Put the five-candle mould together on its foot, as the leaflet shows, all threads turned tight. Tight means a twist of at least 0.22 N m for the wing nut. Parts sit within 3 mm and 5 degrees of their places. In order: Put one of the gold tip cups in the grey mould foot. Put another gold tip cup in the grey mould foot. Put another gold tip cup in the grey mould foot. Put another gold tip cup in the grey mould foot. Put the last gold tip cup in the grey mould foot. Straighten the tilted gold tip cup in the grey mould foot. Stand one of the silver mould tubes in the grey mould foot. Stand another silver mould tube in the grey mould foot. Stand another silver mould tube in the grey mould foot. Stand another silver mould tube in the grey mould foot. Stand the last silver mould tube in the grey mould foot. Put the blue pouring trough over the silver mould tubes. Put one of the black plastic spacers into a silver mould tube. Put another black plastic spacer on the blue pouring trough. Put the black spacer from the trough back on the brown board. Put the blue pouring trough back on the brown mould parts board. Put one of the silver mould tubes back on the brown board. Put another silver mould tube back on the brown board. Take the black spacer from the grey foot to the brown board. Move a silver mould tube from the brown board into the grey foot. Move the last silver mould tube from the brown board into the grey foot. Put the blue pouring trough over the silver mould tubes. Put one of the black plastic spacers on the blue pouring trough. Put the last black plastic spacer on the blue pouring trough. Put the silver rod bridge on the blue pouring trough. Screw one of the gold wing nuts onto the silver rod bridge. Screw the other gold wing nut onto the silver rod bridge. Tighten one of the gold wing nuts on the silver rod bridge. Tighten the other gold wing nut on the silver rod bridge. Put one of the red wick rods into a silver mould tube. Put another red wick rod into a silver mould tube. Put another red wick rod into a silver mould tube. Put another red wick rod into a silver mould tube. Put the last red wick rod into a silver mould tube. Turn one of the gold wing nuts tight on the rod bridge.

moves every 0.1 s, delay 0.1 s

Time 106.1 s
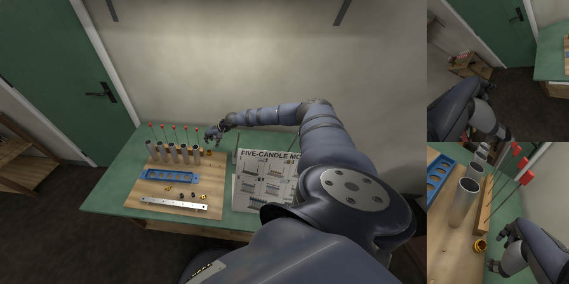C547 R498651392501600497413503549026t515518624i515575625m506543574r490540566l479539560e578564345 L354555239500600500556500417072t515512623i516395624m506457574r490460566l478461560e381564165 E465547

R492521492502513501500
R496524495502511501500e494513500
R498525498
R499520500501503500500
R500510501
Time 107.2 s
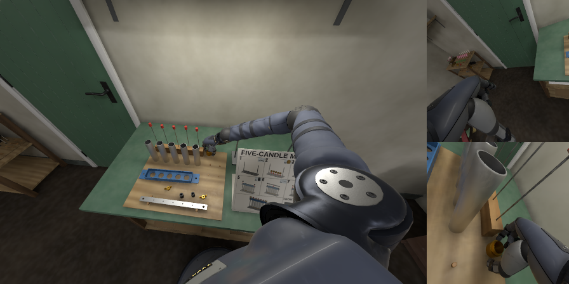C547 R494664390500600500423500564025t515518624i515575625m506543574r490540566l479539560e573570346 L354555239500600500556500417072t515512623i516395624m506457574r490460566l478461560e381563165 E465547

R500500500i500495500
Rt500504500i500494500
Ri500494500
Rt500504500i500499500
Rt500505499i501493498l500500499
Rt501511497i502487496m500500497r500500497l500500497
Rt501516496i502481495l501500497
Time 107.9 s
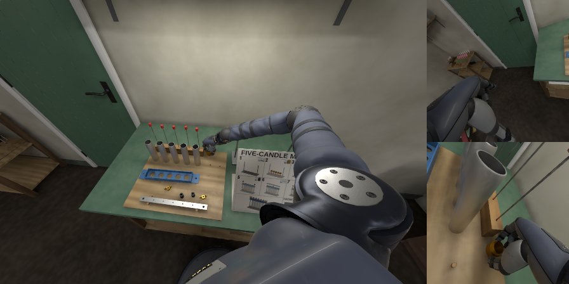C547 R494664390500600500423500564018t515524624i515570626m506544574r490540566l479539560e573570346 L354555239500600500556500417072t515512623i516395624m506457574r490460566l478461560e381563165 E465547

Ri502483495m500500497r500500497
R500494500t501517496m500500497r500500497l501501497
R501482501m500500497
R504471505m500500497r500500497
R510465510500499500500m500500497r500500497l500500498
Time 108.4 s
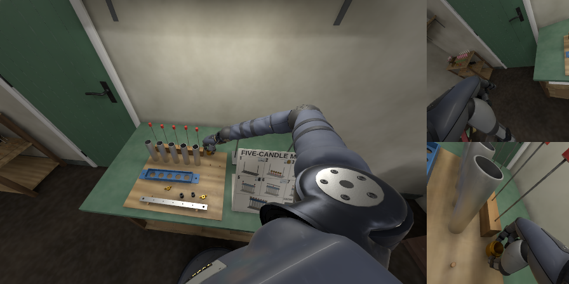C547 R495661390500600500423500564016t515524624i515567625m506544569r491540561l479540555e574569346 L354555239500600500556500417072t515512623i516395624m506457574r490460566l478461560e381563165 E465547

R519466515500498500500
R529470521500497500500m500500497r500501497l500500498
R538477522
R545483519500498500500m500500497l500501499
R549490512500497500500m500501498r499501499l500501499
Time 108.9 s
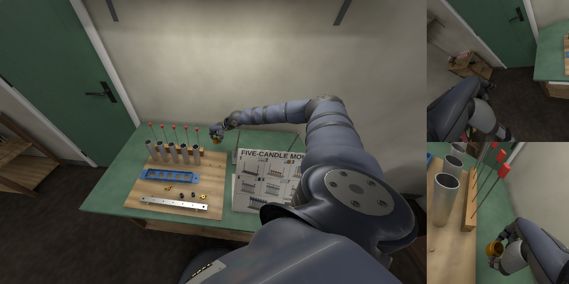C547 R507645398500600500421500561016t515524624i515567625m506544565r491541557l479540552e583559343 L354555239500600500556500417072t515512623i516395624m506457574r490460566l478461560e381563165 E465547

R551497503500497500500
R550503493500497500500
R547508482r500502499l500501499
R542512473500498500500
R536516466499497499500
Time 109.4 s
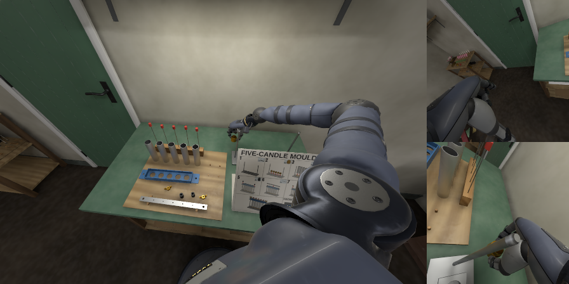C547 R533644398500600500418500558017t515524624i515567625m506545563r490542556l478541551e598558332 L354555239500600500556500417072t515512623i516395624m506457574r490460566l478461560e380563165 E465547

R527518467499497499500
R517520472
R509522481500499500500
R503523491
R501517498
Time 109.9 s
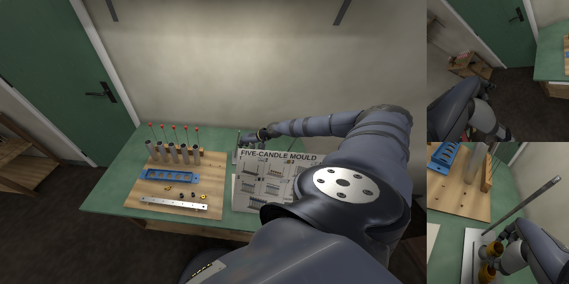C547 R545654383500600500416500555017t515524624i515567625m506545563r490543556l478542551e606556325 L354555239500600500556500417072t515512623i516395624m506457574r490460566l478461560e380563165 E465547

R500508500
hold
hold
hold
hold
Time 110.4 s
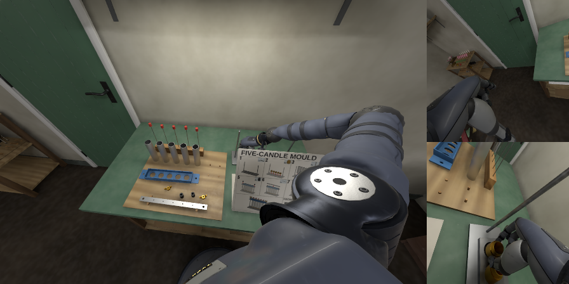C547 R545659382500600500416500554017t515524624i515567625m506545563r490543556l478542551e604558326 L354555239500600500556500417072t515512623i516395624m506457574r490460566l478461560e380563165 E465547

R499500500
R498500501
R498500500t503518496
R499501500
R500502500
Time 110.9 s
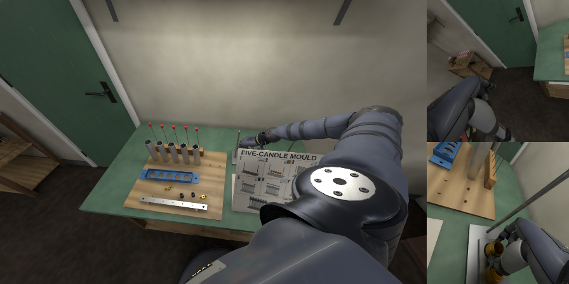C547 R545659382500600500416500554016t515524624i515567625m506545563r490543556l478542551e604558326 L354555239500600500556500417072t515512623i516395624m506457574r490460566l478461560e381563165 E465547

R500503500
R500503500
R500503500
hold
hold
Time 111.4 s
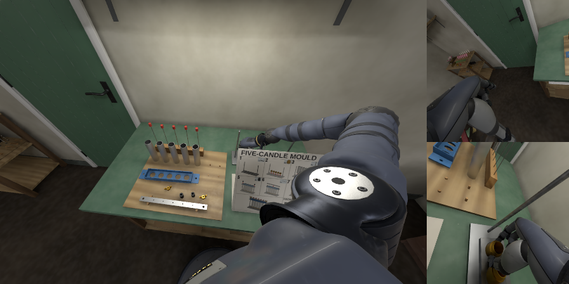C547 R545661382500600500416500554016t516524624i515567625m506545563r490543556l478542551e603559327 L354555239500600500556500417072t515512623i516395624m506457574r490460566l478461560e380563165 E465547

hold
R500500500t500509498i501492498
Rt499500500i500499500
Rt500498500i500501500
Rt500497500i500502500
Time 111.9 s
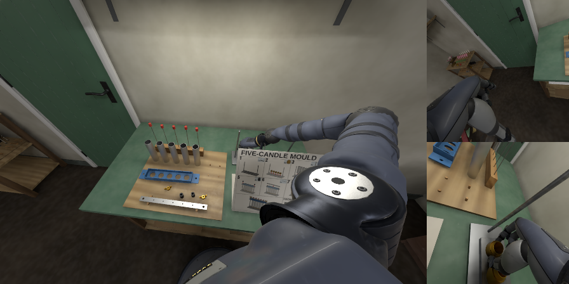C547 R545661382500600500416500554018t515523625i515568625m506545563r490543556l478542551e603559327 L354555239500600500556500417072t515512623i516395624m506457574r490460566l478461560e380563165 E465547

Rt500497500i500504500
Rt500497500
Rt500497500
Rt500497500
Rt500497500
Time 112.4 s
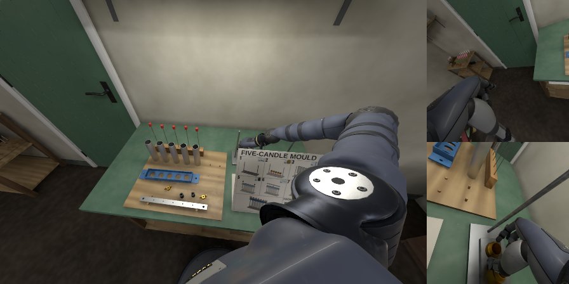C547 R545661382500600500416500554023t516520624i514572625m506545563r490543556l478542551e603559327 L354555239500600500556500417072t515512623i516395624m506457574r490460566l478461560e381563165 E465547

hold
R501497500
R500491500
R500484500
R500478500t499500500m500500501r500499501l500500501
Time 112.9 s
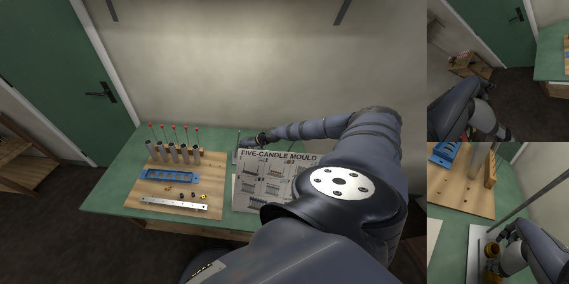C547 R545659382500600500416500554026t516518625i514573625m506545563r490543556l478542551e604558326 L354555239500600500556500417072t515512623i516395624m506457574r490460566l478461560e381563165 E465547

R500480500t499501500i500501500m500499505r500498504l500498504
R500489499t499502500m500500506r500499503l501497504
Rm500500506r500499506l500499504
Rm500500506l500500502
Rm500500502r500500502l500500502
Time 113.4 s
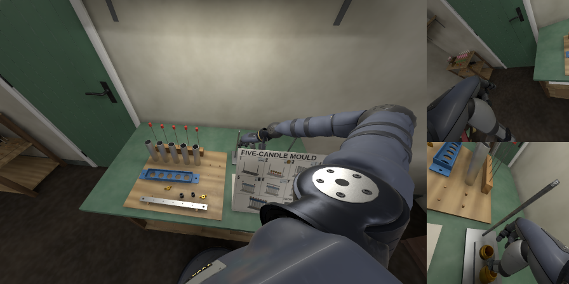C547 R545652382500600500416500555024t515519625i514574625m506544570r490541561l478540555e607556324 L354555239500600500556500417072t515512623i516395624m506457574r490460566l478461560e381563165 E465547

R500495500t500499500i501501500m500500502r500500502
R500485500m500500502r500500502l501500502
R502479500499497500500i500501500
R505479500498491500500m500500502r500500502l500500502
R508481501496486500500
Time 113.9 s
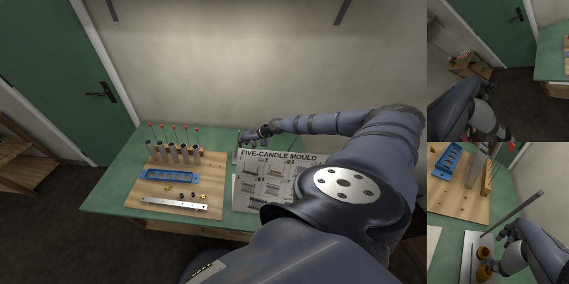C547 R546646382501600499414501552025t515519624i515575625m506544574r490541564l479540558e608554322 L354555239500600500556500417072t515512623i516395624m506457574r490460566l478461560e381563165 E465547

R508481502496483500500r500499501
R508481502496482500500r500499501l501500501
R508481503496483500500
R508484503496485500500
R507488502496489500500
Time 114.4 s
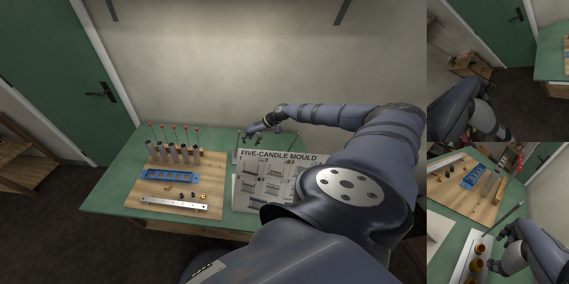C547 R550636383502600493403503523026t515519625i515575625m506544574r490540566l479539559e608553322 L354555239500600500556500417072t515512623i516395624m506457574r490460566l478461560e380563165 E465547

R506493501497492500500
R506496501498494500500
R505499500499495500500
R504502500499495500500
R505507500498492500500
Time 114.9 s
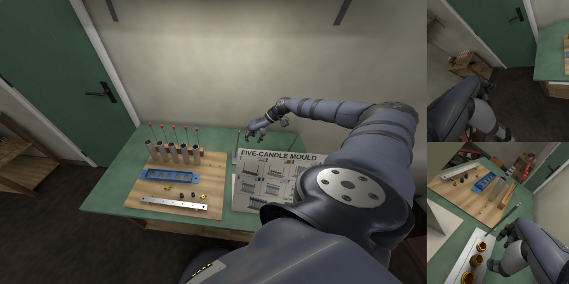C547 R553633383502599489401503510026t515519625i515575625m506544574r490540566l479539559e607554324 L354555239500600500556500417072t515512623i516395624m506457574r490460566l478461560e380563165 E465547

R505513499497489499500
R504518499497486499500
R503520499496483500500
R503522499495482500500
R502522500496482499500
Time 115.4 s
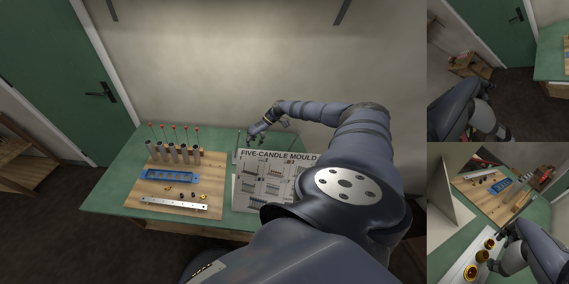C547 R555641383506599484401503485026t515519625i515575625m506544574r490540566l479539559e600558330 L354555239500600500556500417072t515512623i516395624m506457574r490460566l478461560e380563165 E465547

R501523500496482499500
R500522500496482500500e469515520
R500522499496482500500e468516518
R499521500496482499500
R500523499496485499500
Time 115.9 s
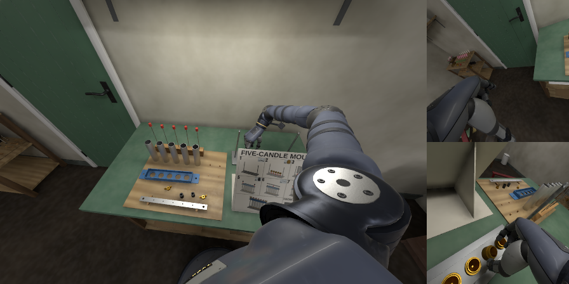C547 R556653382512597480412501453026t515519625i515575625m506544574r490540566l479539559e585567341 L354555239500600500556500417072t515512623i516395624m506457574r490460566l478461560e381563165 E465547

R500524500498492500500
R500519500500497500500
R500509500
R500502500
Rt499500500
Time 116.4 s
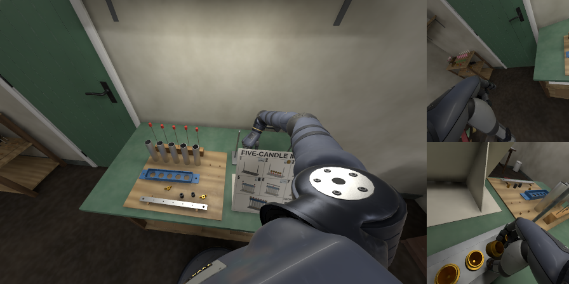C547 R556662383514597479418500443026t516519624i515575625m506544574r490540566l479539559e574576344 L354555239500600500556500417072t515512623i516395624m506457574r490460566l478461560e381563165 E465547

hold
Rt499505500i500495500
hold
hold
Rt499506500i500495500
Ri500499500
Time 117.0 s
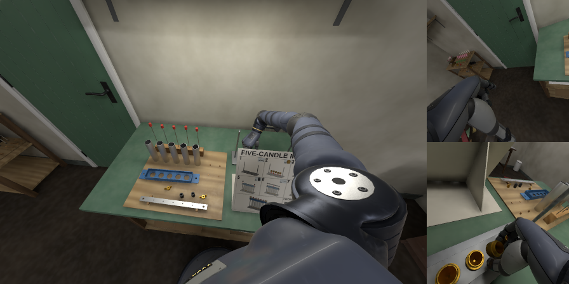C547 R556661383514597479418500443023t515520625i515572626m506544574r490540566l479539559e574576344 L354555239500600500556500417072t515512623i516395624m506457574r490460566l478461560e381563165 E465547

Rt499506500
Rt499506500
Rt499507500
Rt499508499
Rt499509499
Rt499508499
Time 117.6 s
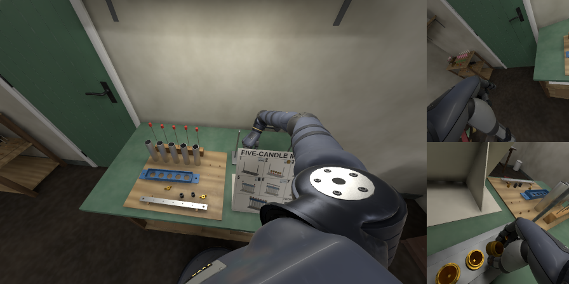C547 R556661383515597479418500443017t516525625i515572626m506544574r490540566l479539559e574576344 L354555239500600500556500417072t515512623i516395624m506457574r490460566l478461560e381563165 E465547

Rt500507498i501494499
Rt500510497i501491498m500500498r500500498l500500498
Rm500500497r500500497
R499496499500500501500m500500497l500500497
R500485499502499502500t500511497i501491498m500500497r500500497
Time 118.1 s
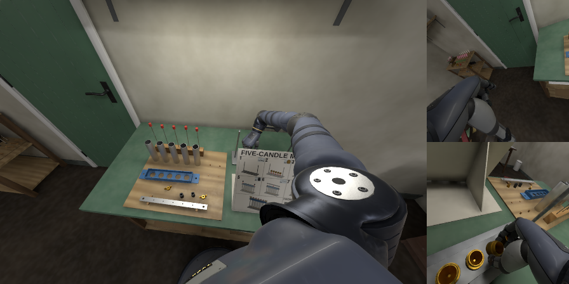C547 R556661383515597479418500443015t516526625i515570625m506544572r490540564l479540558e574576344 L354555239500600500556500417072t515512623i516395624m506457574r490460566l478461560e381563165 E465547

R501473499505498506500t501512497i501490498m500500497r500500497l500500498
R502465498509496509500t501513497i501488498m500500497l500501498
R502467496510496509500t501513497i501487497m500500497r500501497l500501498
R501479497508497508500t502514497i502486497m500500497l500501498
R502498497507497508500t502515496i503484496m500500497l500501498
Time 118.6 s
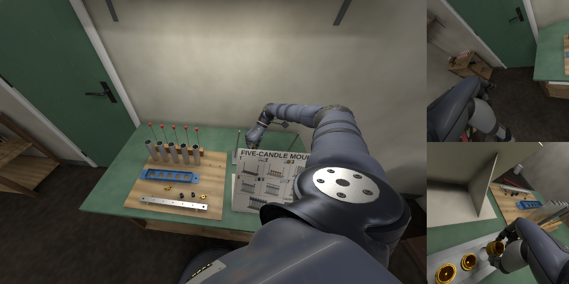C547 R556648382504600493421499439015t515528624i515570625m507544567r490540560l479541554e589565339 L354555239500600500556500417072t515512623i516395624m506457574r490460566l478461560e380563165 E465547

R502518498508496508500t502517496i503483496r499501498l500501498
R503528497508497508500t502518495i502482495m500501498
R502527498506498506500e498508500
R501519499503499503500m500501498r500501498l500500499e495506502
R500508500e497503501
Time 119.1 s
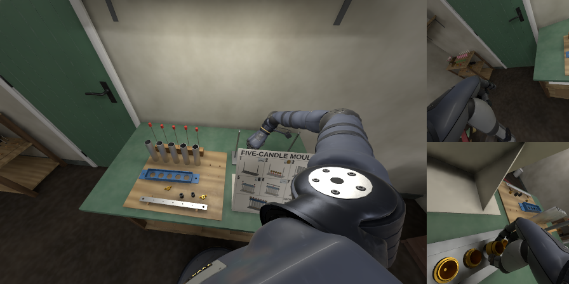C547 R557658381492600505424497434015t516528625i515570625m506545564r490541558l478542552e592566335 L354555239500600500556500417072t515512623i516395624m506457574r490460566l478461560e380563165 E465547

hold
hold
hold
R500498499504500500500
R499497499508500500500
R500497499506500500500
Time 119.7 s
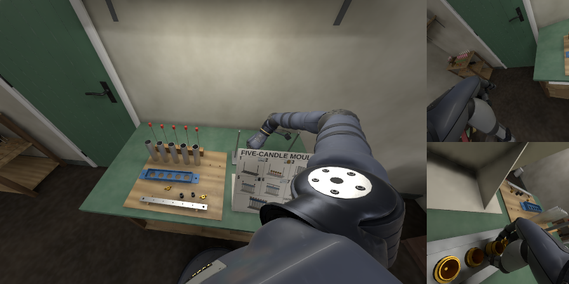C547 R557659381491599507425498434015t516528625i515570625m507545563r490542556l478542551e593567335 L354555239500600500556500417072t515512623i516395624m506457574r490460566l478461560e380563165 E465547

hold
hold
hold
R500501501
R500503501
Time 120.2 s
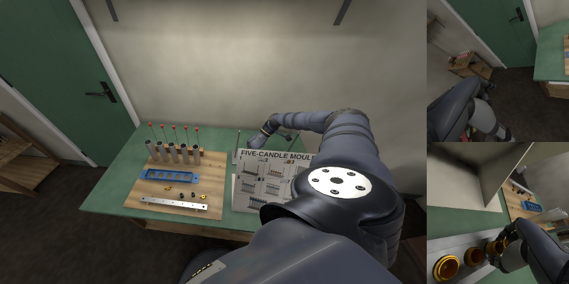C547 R557658381492599513425502434015t516528625i515570625m507545563r490542556l478542551e595565334 L354555239500600500556500417072t515512623i516395624m506457574r490460566l478461560e381563165 E465547

R500504500
R500504500
R501504500
R500505500
hold
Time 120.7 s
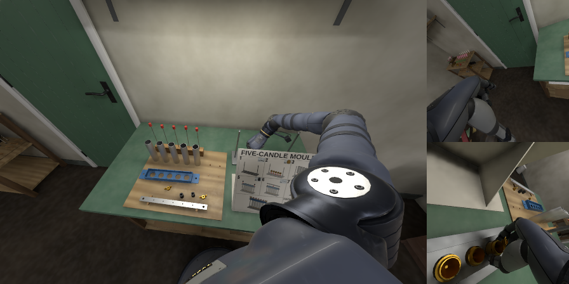C547 R557660382492599512425502434015t516528624i515570625m507545563r490542556l478542551e594566334 L354555239500600500556500417072t515512623i516395624m506457574r490460566l478461560e381563165 E465547

hold
hold
hold
R500501500t500513497i502487497
Rt500505499i501495499
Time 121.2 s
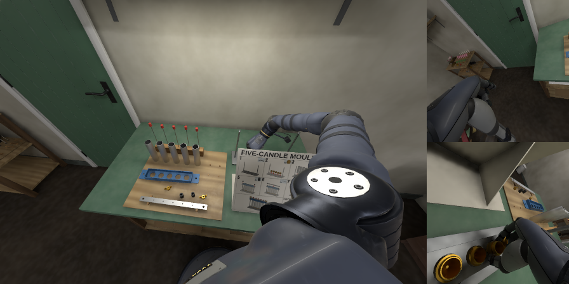C547 R557661382491599512425502434015t516528625i515570625m507545563r490542556l478542551e594567335 L354555239500600500556500417072t515512623i516395624m506457574r490460566l478461560e381563165 E465547

Rt500499500i500501500
Rt500498500i500502500
Rt500497500i500504500
Rt500497499i500505500
Rt500493499i500507500m500499505r500500503l500499501
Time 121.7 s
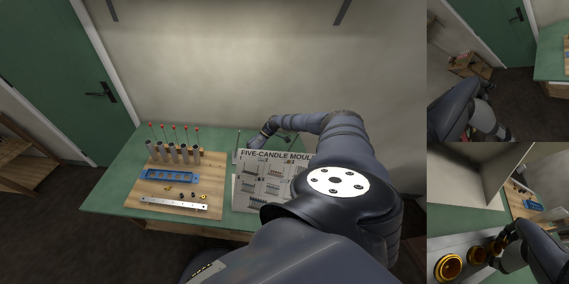C547 R557661382491599512425502434019t516524625i515572625m507545563r490542556l478542551e594567335 L354555239500600500556500417072t515512623i516395624m506457574r490460566l478461560e381563165 E465547

Rt500495500i500507501m500500506r500499504l501498505
Rt499497500i500506500m500500506r500498507l500499504
Ri500505500m500500506l500499503
R500499500i500504500r500500503l500500502 L501501501
R500491500m500499504r500500502 L505507504501503497500
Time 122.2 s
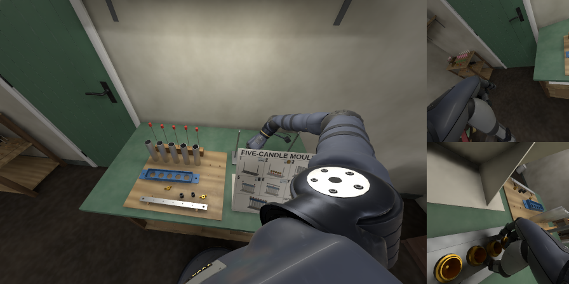C547 R557661382491599512425502434027t515519624i515579625m507544571r490540563l478540556e594567335 L354555239500600500556500417072t515512623i516395624m506457574r490460566l478461560e381563165 E465547

R498480498i500499500r500500502l501500502 L509515508502507494500
R492471490i500495500r500500502 L514523513504510490500
R484467481499501499500l500500502 L518527516505512488500
R475467474498503499500i500496500r500500501 L521529518505513487500
R468469472497504499500l500500501 L522530520505514487500
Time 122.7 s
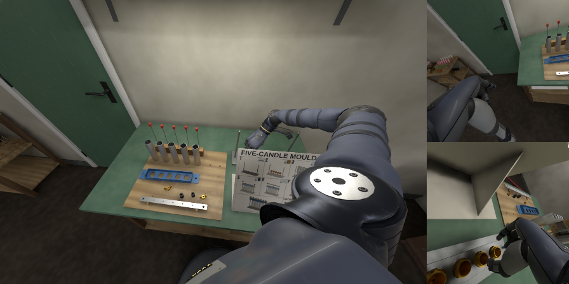C547 R552649376493599512424502435026t515519624i515576625m507544574r490541566l478540558e600560330 L362565246516599504542497409072t515512623i516395624m506457574r490460566l478461560e381570166 E465547

R462472473497503499500 L522530521505514486500
R458474477497503499500 L521530520505513486500
R453478483497504499500l501499501 L521530519505513487500
R450480489498504499500 L520530518505513488500
R448483495498503499500e479504520 L516525514504510489500
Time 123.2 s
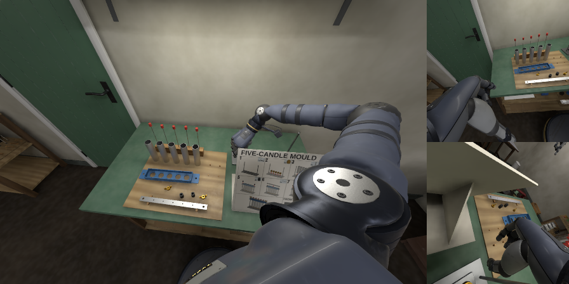C547 R530635364496600508420501440025t515519624i515575625m507544574r490540566l479539560e603557328 L375581256541591505517498402072t515512623i516395624m506457574r490460566l478461560e383579168 E465547

R447485500497503499500e473503524 L511518510503507492500e502509503
R446487505497503499500 L506510505502504496500
R447489508498504499500 L502503501
R447490511498504499500
R448492512498503499500
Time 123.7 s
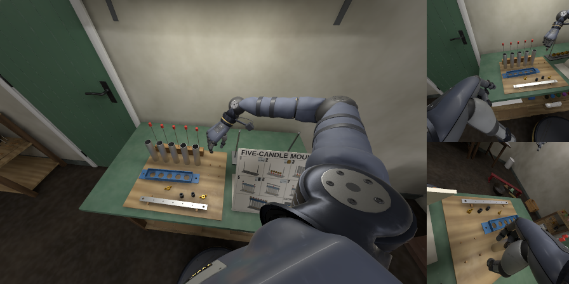C547 R502628366499600504416501446025t515519624i515575625m507544574r490540566l479539560e588559340 L380587260550587504508500400072t515512623i516395624m506457574r490460566l478461560e384583170 E465547

R450494512498503500500 L500500500
R455498511498503500500
R468504508499502500500e470502510
R481509504500501500500
R492516502
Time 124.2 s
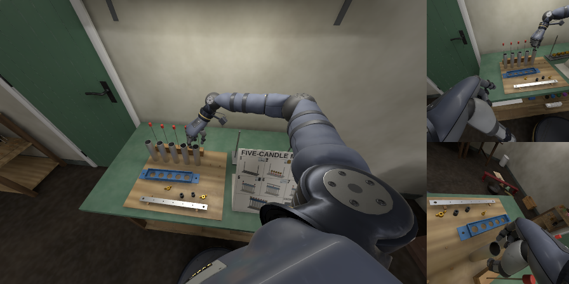C547 R480627371500600500414500449025t515519624i515575625m507544574r490540566l479539560e567562350 L380588260550587504508500400072t515512623i516395624m506457574r490460566l478461560e385583169 E465547

R498520501
R500515500
hold
hold
hold
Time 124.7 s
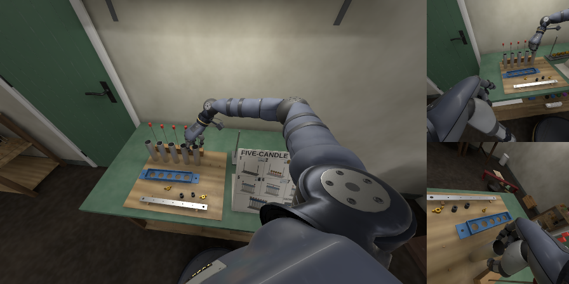C547 R478634372500600500414500449025t515519624i515575625m507544574r490540566l479539560e564565350 L379588260550587504508500400072t515512623i516395624m506457574r490460566l478461560e384583169 E465547

hold
hold
R501499500t500504500i500496500
hold
R501499500t500504500i500496500 L500500500
Rt500504500i500496500
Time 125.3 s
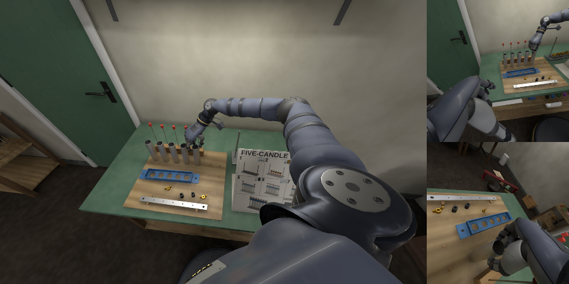C547 R478633372500600500414500449020t515522624i515572625m507544574r490540566l479539560e564565350 L379588260550587504508500400072t515512623i516395624m506457574r490460566l478461560e384583170 E465547

Rt500504500i500496500
Rt500504500i500495500
Rt500503499l500500499
Rt501511497i502488497m500500498r500500497l500500498
Rt502519495i503481494m500500497l501500497
R500498500t502521494i503480493m500500497r500500497
R500489500t502522494i503480494m500500497r500500497l501501497
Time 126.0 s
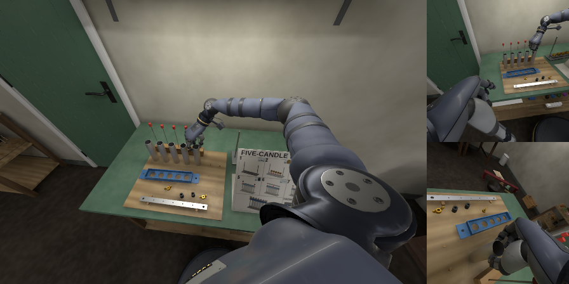C547 R479633372500600500414500449016t515525624i516568625m507544572r490540564l479539558e564565350 L379588260550587504508500400072t515512623i516395624m506457574r490460566l478461560e384583170 E465547

R501478499m500500497r500500497
R508474498i502481494m500500497r500500497l500500498
R517475497m500500497r500500497l500500498
R532478496500497500500
R545481495500494500500i503480494m500500497r500501497l500501498e536488487
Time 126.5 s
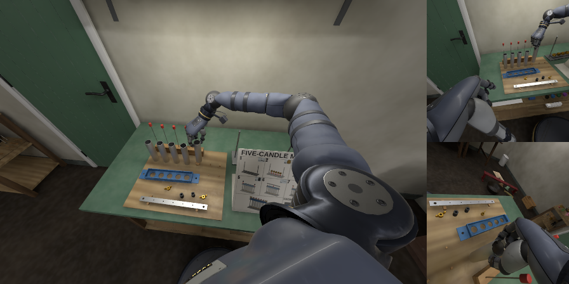C547 R482623371500600500414500450015t515525624i515568625m507544568r490540560l479539554e569561349 L380588260550587504508500400072t515512623i516395624m506457574r490460566l478461560e385583170 E465547

R553486495499493500500e538489484
R555491495499493499500m500500497l500501498e535492483
R555494496499493499500e535494480
R555496498500493500500m500501498r499501499l500501499e533493479
R556498499500493500500
